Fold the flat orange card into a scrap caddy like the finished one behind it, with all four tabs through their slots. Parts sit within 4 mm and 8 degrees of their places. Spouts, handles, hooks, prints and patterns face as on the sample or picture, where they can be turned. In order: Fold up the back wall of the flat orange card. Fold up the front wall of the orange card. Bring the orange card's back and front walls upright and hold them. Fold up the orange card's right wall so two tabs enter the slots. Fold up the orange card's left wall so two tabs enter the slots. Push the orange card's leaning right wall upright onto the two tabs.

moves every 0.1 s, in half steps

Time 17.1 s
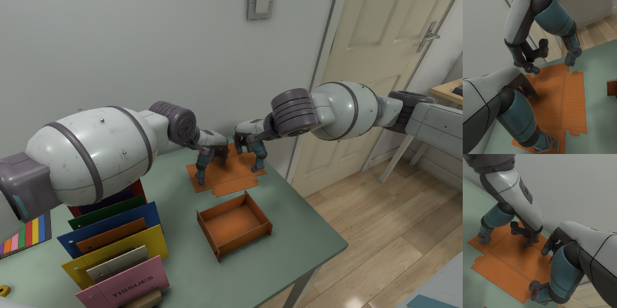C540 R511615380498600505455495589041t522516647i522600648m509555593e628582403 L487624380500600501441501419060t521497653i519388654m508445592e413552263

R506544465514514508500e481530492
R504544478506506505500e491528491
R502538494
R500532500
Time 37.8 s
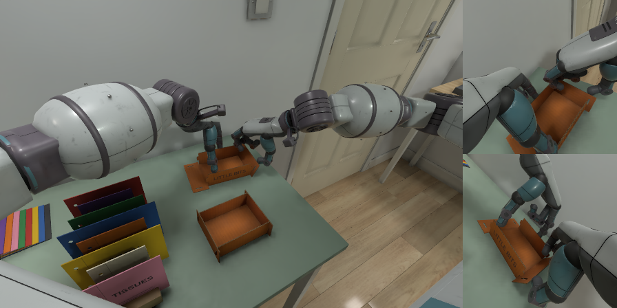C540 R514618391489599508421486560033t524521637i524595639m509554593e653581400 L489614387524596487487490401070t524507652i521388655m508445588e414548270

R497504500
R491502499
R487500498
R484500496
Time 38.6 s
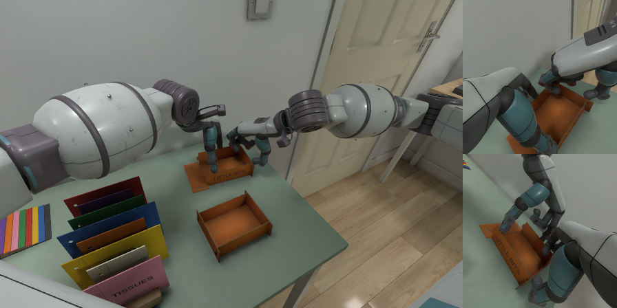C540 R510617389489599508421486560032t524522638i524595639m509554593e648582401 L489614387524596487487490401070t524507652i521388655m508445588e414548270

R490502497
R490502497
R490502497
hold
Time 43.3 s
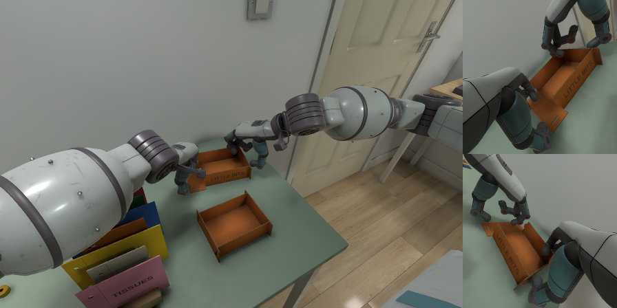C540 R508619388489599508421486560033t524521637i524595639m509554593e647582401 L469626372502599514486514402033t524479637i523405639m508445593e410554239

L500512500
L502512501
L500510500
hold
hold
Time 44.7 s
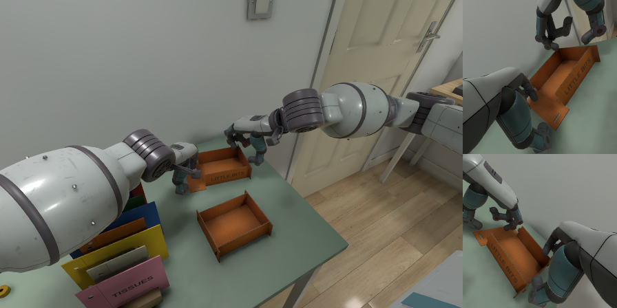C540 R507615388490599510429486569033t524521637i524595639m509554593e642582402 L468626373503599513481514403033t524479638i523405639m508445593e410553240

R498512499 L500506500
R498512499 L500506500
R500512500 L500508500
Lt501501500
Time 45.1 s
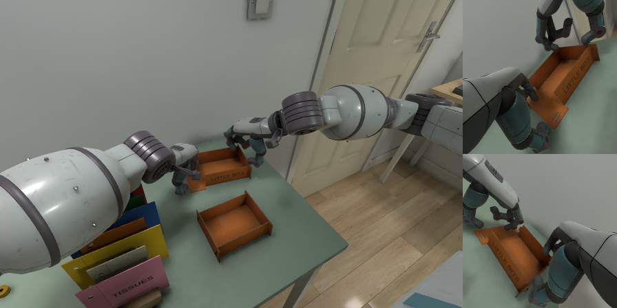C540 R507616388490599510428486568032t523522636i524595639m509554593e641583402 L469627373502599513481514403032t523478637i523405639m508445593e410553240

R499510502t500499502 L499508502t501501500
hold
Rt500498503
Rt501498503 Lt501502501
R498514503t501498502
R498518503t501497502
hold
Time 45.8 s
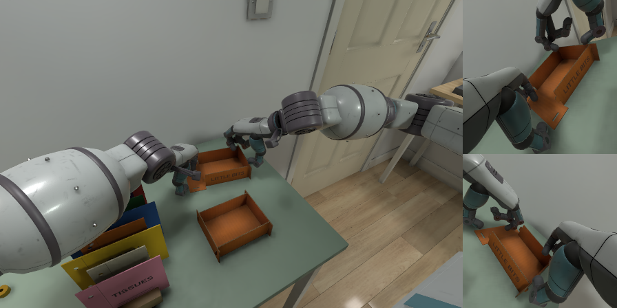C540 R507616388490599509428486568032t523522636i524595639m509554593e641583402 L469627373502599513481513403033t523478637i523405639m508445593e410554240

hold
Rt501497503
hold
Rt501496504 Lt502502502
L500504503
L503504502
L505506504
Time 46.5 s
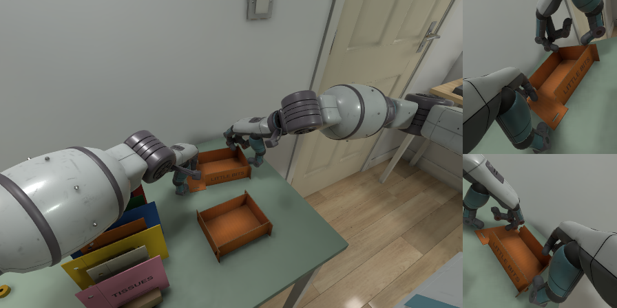C540 R507616388490599509428487568032t523523637i524595639m509554593e641583402 L469627373502599513481513403033t523479638i523405639m508445593e410553240

L506506505
Rt502495503 L506506505
L508506503501500498500
Lt504500500
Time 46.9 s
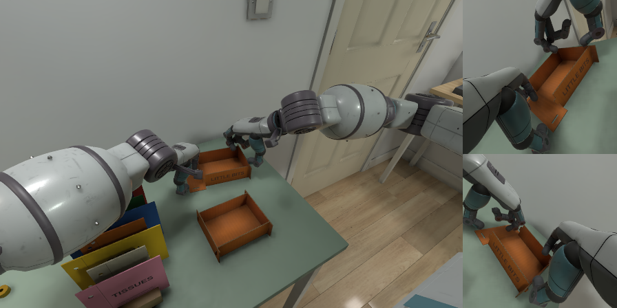C540 R507616388490599509428487568032t522522637i524595639m509554593e641583402 L470626373502599513480514403035t521480638i523405639m508445593e410554241

hold
Lt506499500
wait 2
Rt503495503 L503504502t507499500
L502502504t507499499
L502500504t507499499
L503496502t507499499
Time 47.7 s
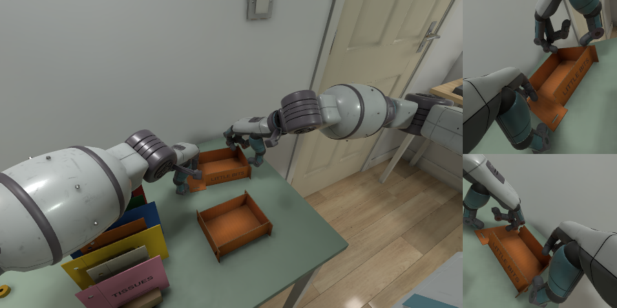C540 R507616388490599509428487568032t523522637i524595639m509554593e641583402 L469626373502599513480514403034t522480638i523405639m508445593e410554241

L508490503t507498499
L509484504
L513480507
Rt503496502 L515478506
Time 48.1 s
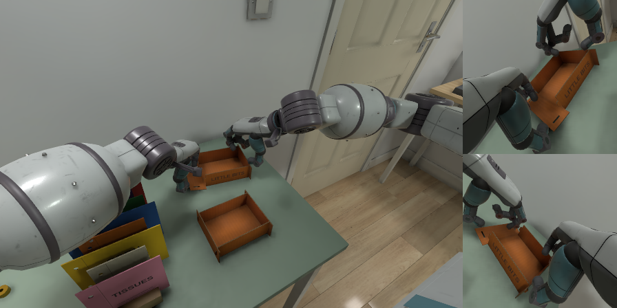C540 R507616388490599509428487568033t522522637i524595639m509554593e641583402 L470624373502599514480514403034t523480638i523405639m508445593e410553240

L521478508t507498498
L523480509t507498498
Rt503497502 L526484512t507498499
L526490512
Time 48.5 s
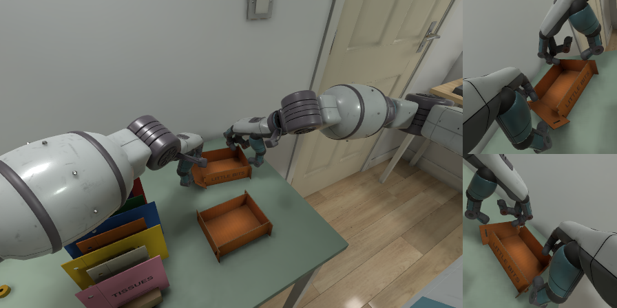C540 R507616388490599509428487568033t522521636i524595639m509554593e641583402 L473618374503599514480514403032t525478636i523405639m508445593e410551242

L520498510
Rt503497502 Lt503500501
hold
Rt502498502 Lt500501502
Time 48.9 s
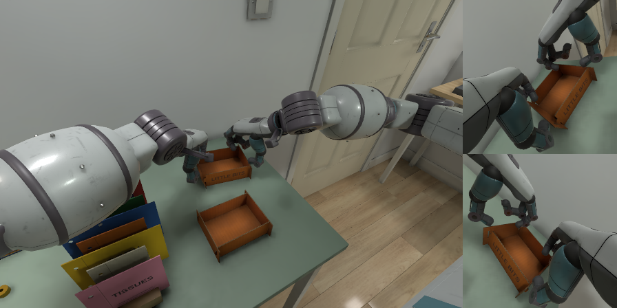C540 R507616388490599509428487568033t523522636i524595639m509554593e641583402 L476616375503599513480514403032t528477635i523405639m508445593e410551244

Lt500501503
L503510502t499501503
L509508504t499501503
L514506508t499501503
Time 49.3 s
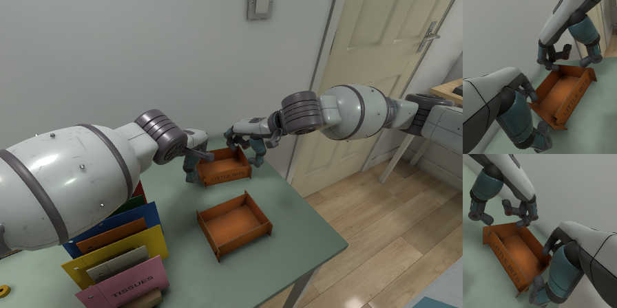C540 R507616388490599509428487568032t522522635i524595639m509554593e641583402 L476616375503599513480514403033t525478637i523405639m508445593e410551245

L517506510e502498518
L516508509
Rt502498502 L514510508
L513512507
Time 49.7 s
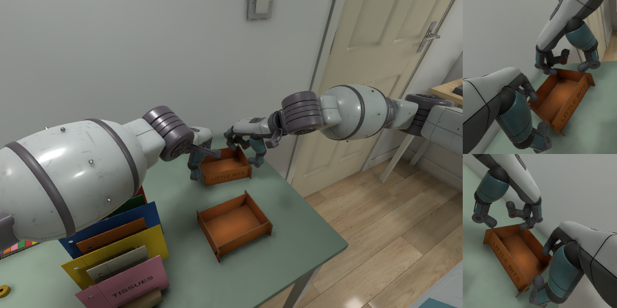C540 R507616388490599509428487568032t522522635i524595639m509554593e641583402 L479615376503599513480513403033t525479638i523405639m508445593e411550248

L511514505t500501502
L511514505
L508514506
Rt502498502 L506514505t501500501
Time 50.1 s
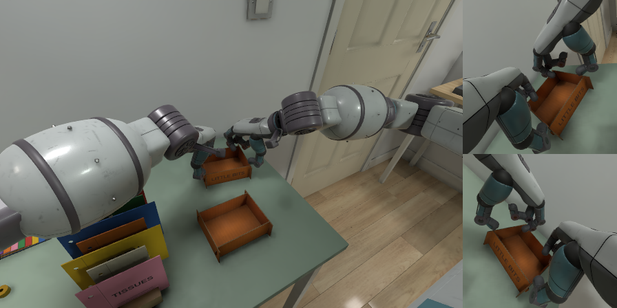C540 R507616388490599509428487568032t522522635i524595639m509554593e641583402 L481615377503599513480513403034t522479638i523405639m508445593e411550250

Lt502500501
Lt503500501
hold
L502514504
R499512502t499495507i499503505 L500510503t503505507i499497506
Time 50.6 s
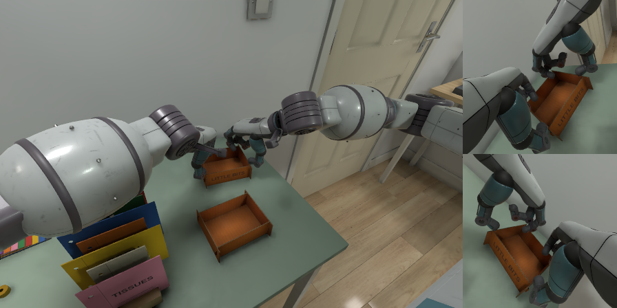C540 R507616388490599509428487568032t522522635i524595639m509554593e641583402 L482615377503599513480513403033t522479637i523405640m508445593e411550250

R502504504t498492511i498506510 L497502500t500508511i498494511
R502488504t499491515i498505514e503486502 L496486499t502509514i499495513
R502470504t498488513i499509510e501476506 L496470499t501512512i499491509
R512448501t501486509i500508506e505468506 L489448495t502513507i500492504
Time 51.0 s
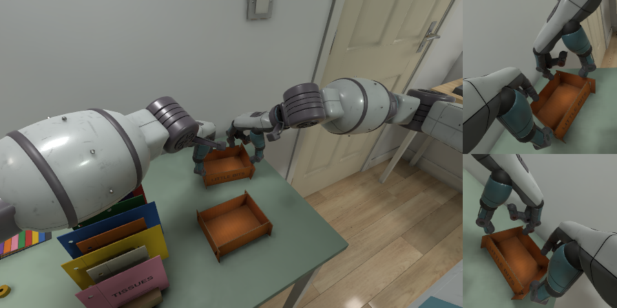C540 R507611388490599509428487569045t520514651i521605654m509554593e641580403 L481610377503599513481513403047t524487652i521394654m508445593e411548249

R529424501t503490504i500507502e518456506 L478420486t503509502i500493501
R544406500t503495501 L467404474t501505500
R554406500t502496501 L460404466t499504500
R556418501t500497500 L455416467t496502500e501472444
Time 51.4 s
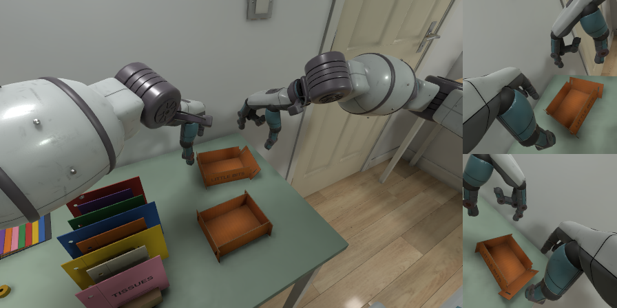C540 R517592388489599510429485568056t523506653i521610655m509554593e647571404 L474591371503599514481514403056t524494653i522390654m508445593e410543240

R549430503t498498500 L458428472
R539442504500500497500 L466444478
R529458501 L475458484t499500500
R517474500e517476500 L484474491
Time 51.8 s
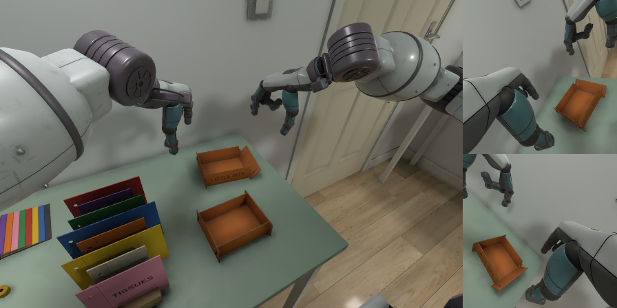C540 R524581389490599510428486568057t521505653i521610655m509554593e654564403 L467580367503599514481514403057t522495653i522390654m508445593e411539232

R509490501e510486500 L494490495
hold
hold
hold
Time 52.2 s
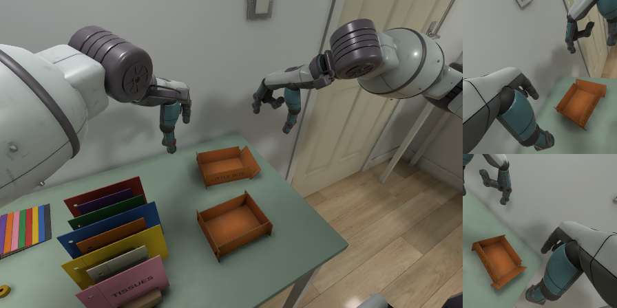C540 R525581389490599510428486568057t521505653i521610655m509554593e655562403 L467579367503599514481514403057t522495653i522390654m508445593e411539231

R496510502502502501500t500504500i500499500 L510514507500498500500t500497500i500505500
R495522504505502504500t500507500i500495500 L524528515t500494500i500509496
R492538504505502506500t500509496i500492496 L538546523500496500500t500492496i501511490
R490546507507502507500t501510489i501490491 L546556528500494500500t501489490i501507492e499502549
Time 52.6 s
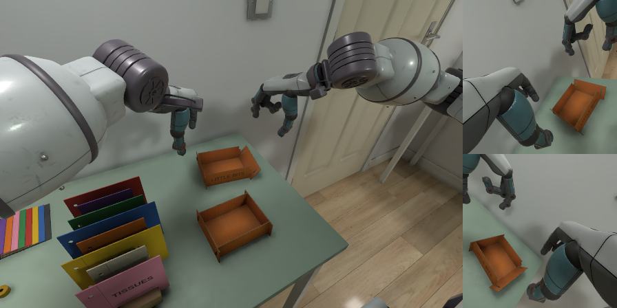C540 R524586390488598513430482569045t522513651i521603653m509554593e656565403 L473585370503599514483514402044t522488652i522401648m508445593e411540235

R487554508509504509500t502510485i502492489 L555566533500492500500t502489485i501504492
R487558508510504510500t500503494i501496492 L559570535500492500500t502493491i500501498
R487562508510504510500t500501496i501497492e507544490 L555580533500494500500t500496503i502508494m500500498
R486562509510504510500t499502495i501497493e507542490 L546582528502494501500t499499500i501503494m501500500
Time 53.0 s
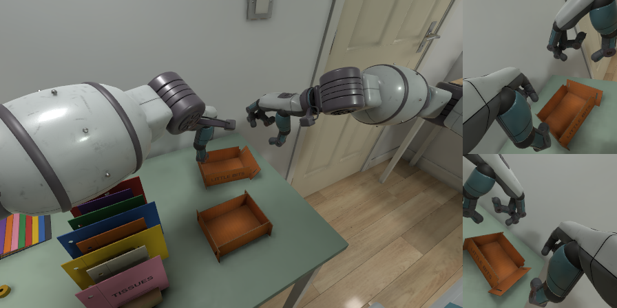C540 R521598392482596520433473569035t523520641i523596641m509554593e656574401 L484601377502599513488513402032t523478644i524407641m508445592e411543249

R486562509509506511500t500502496i501498497e507544487 L528574515t500501496i501501496
R485560507509506511500t501501498e505548486 L513560507t500501494m500500501
R488560503509504509500e502546487 L503544500
R489560502508502506500e501542488 L501534498t500500498
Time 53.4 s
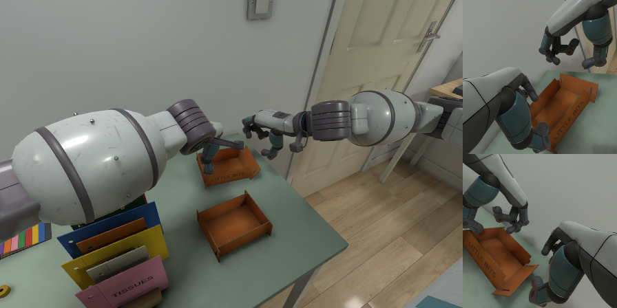C540 R518610393477594526437465570032t523522638i524595639m509554593e657583398 L487612378502599514489514402033t523479639i524406639m508445593e411549255

R493552503 L498524499
R496540499 L500520500
R497526498500500503500 L500516500
R498518499 L500514500
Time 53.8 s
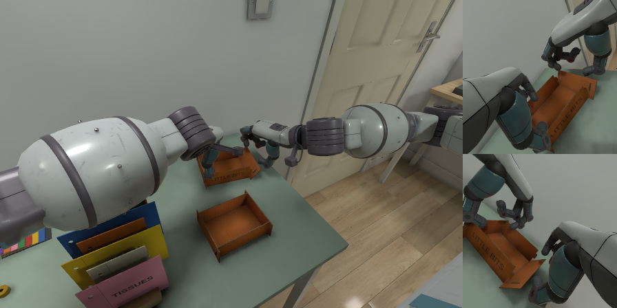C540 R516618393475593528438463569033t524521638i524594639m509554593e657588397 L487615378502599514489514402032t523478636i524406639m508445593e411551255

R500512500
R499506502 Lt501502502
hold
hold
Lt501503502
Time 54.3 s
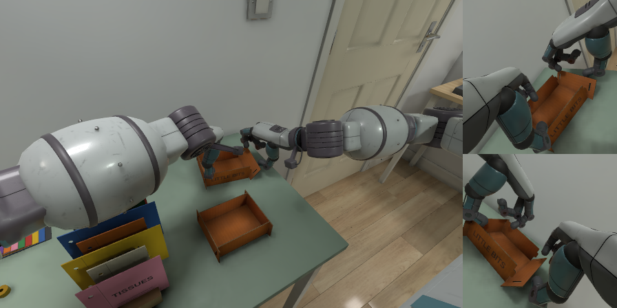C540 R516619393475593528438462569033t524521638i524594639m509554593e657590396 L487615378502599513489513402032t523478636i524406639m508445593e411551255

hold
Lt501503503
R500502503
Lt502504503
hold
L497514500
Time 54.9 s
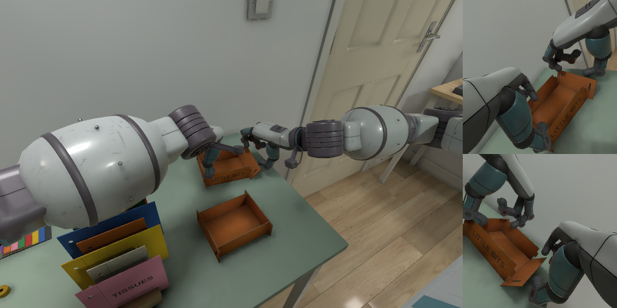C540 R517619393475593528438462569033t524521638i524594639m509554593e658590396 L487615378501599513489513401032t523478637i524406639m508445593e411550255

hold
hold
R491500499498498499500
R484500496498498496500
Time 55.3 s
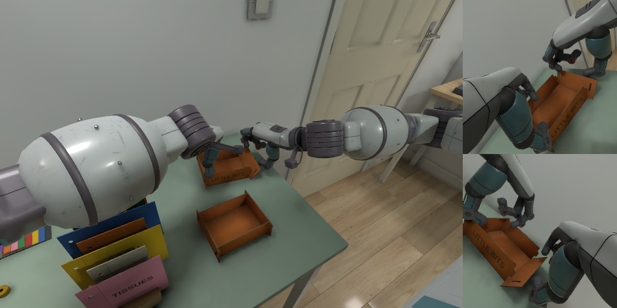C540 R516619393475593527438463569033t524521638i524594639m509554593e657590396 L487615378501599513489513401033t524479638i524406639m508445593e411550255

R476498495496500495500
R474496496494500495500e465494511
R474496496492500494500e463488513
R476496495493500493500t500500499
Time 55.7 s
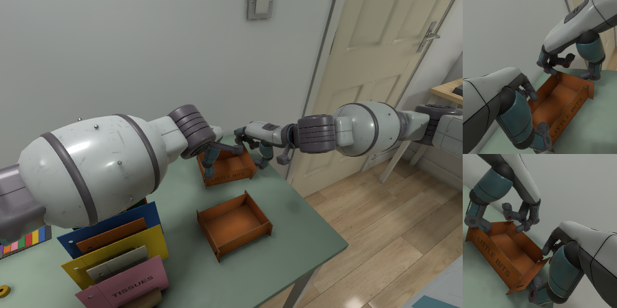C540 R512618392478595524436468570033t523521638i524594639m509554593e650588398 L487615378501599513489513401033t524479638i524406639m508445593e411550256

R479500495493500493500
R482500497494500495500 Lt500502501
R487500498495500496500
R490500500
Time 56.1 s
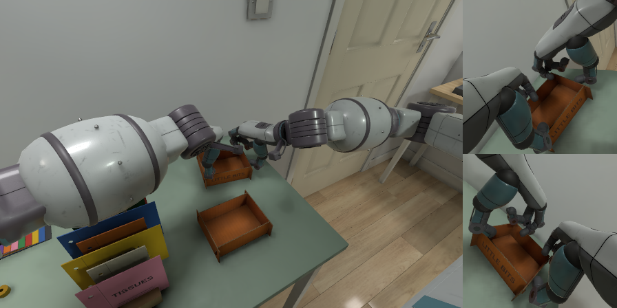C540 R508618391482596520435473571033t523521637i524594639m509554593e645588400 L487615378502599513489513401033t524479638i524406639m508445593e411550256

R490500500498500499500
R490502497t502500500
hold
Rt504500500
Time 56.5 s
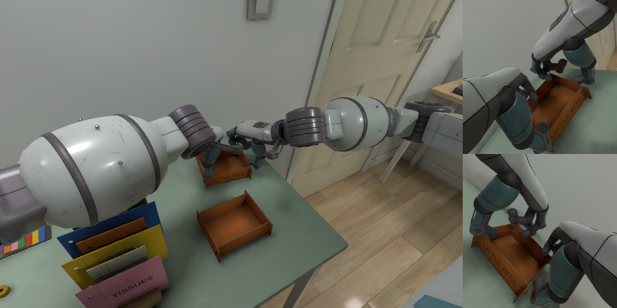C540 R507618390483597519435474571033t520521637i524594639m509554593e643588400 L487615378501599513489513401034t523479637i524406639m508445593e411550256

Rt505500500
Rt506500500
Lt500501501
R504500501t507500500
R512496504 L497512500
R514488505t506500500 L497504500t501501502
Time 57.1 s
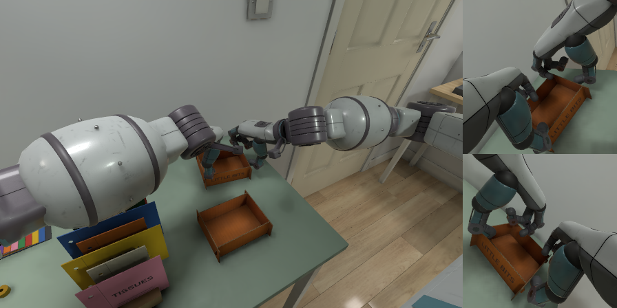C540 R509617391482597519435474571033t526521637i524594639m509554593e645587400 L487615378502599513489513401033t523479637i524406639m508445593e411550255

R512476504 L497492500
R512460504t498500500e507472507 L497474500
R514446505t496500500e507462510 L498456499t500499500
R516438505e509462509 L492440497t499499499e499468487
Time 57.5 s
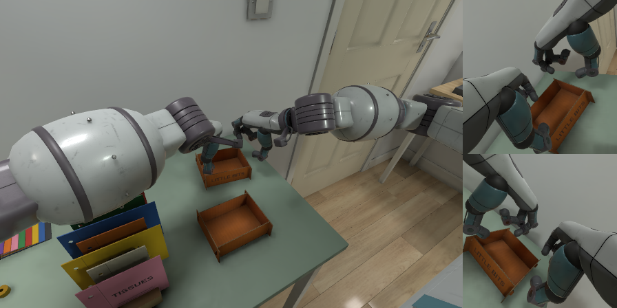C540 R511608392482597519435474572033t525521637i524594639m509554593e647583401 L486609378502599514489514402034t524480639i524406639m508445593e411549254

R516442505e510466507 L486438495
R512462504 L488456496
L494484498
hold
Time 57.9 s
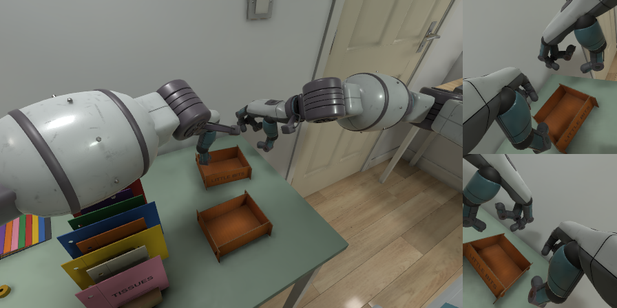C540 R513602392482597519435474572033t524521637i524594639m509554593e648578402 L484602378502599514489514402033t523479638i524406639m508445593e411544252

R499502502
R500498500t499499502i499502502 L498498499t500501502i499498503
R508484499t498495508i499502506 L492488494t499504508i498496508
R518466498t498493513i498508513 L482478487t498507512i497492513
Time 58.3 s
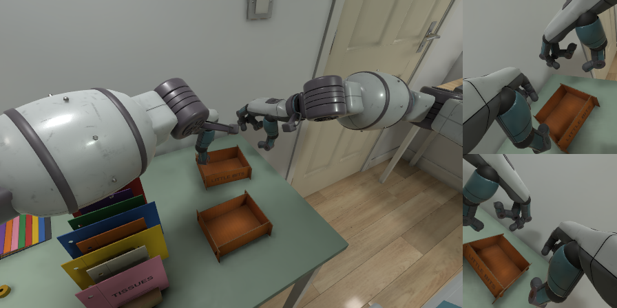C540 R514600392482597519435474572037t523518642i523597644m509554593e649577402 L483600377501599514489514402038t523482643i523402645m508445593e411544251

R530444497t498492513i498510513 L471464482t499508512i499495511
R536430494t502492508i499509508e526456502 L463456476t502508507i500492507
R538424495t502495503 L457446471i500495503
R538428495501500498500t500496501 L453440469t500503501
